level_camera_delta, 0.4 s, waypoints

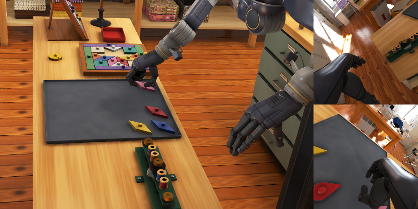R 21 765 1478, -6 100 0, -99 -6 -14, 10, tips 18 29 106, 18 64 108, 6 44 74, -10 40 66, -21 40 59. L 281 575 889, 0 100 0, 97 0 23, 96, tips 15 12 123, 21 -106 124, 4 -106 125, -13 -107 122, -28 -104 102. Base. Camera 827, 5 49 87, 99 -10 0

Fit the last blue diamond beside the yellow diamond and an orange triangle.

R549500398500450500501t500499499i500501500m500500500l499500499 L500500500500500500500 B500500500
